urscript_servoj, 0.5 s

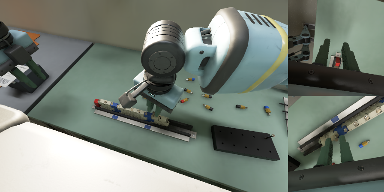R joints 123 7 -89 106 96 -90 119, 377 47 98, -1 1 -100, 34 94 0, 16. L joints 114 89 -67 129 102 -105 -49, 340 409 156, 0 0 -100, 100 -1 0, 26. Torso joints 390. Base. Head 17 54. Camera 190 22 433, 56 17 -81, 30 -95 0
servoj([2.1500, 0.1195, -1.5480, 1.8544, 1.6692, -1.5701, 2.0823]) # right
rq_move(218) # right
servoj([1.9959, 1.5576, -1.1735, 2.2592, 1.7841, -1.8240, -0.8503]) # left
rq_move(194) # left
set_torso([0.390])
set_base([0.000, 0.000, 0.0000])
set_head([0.3016, 0.9494])

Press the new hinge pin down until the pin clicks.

servoj([2.1489, 0.1195, -1.5494, 1.8552, 1.6674, -1.5687, 2.0829]) # right
rq_move(255) # right
set_head([0.3011, 0.9468])
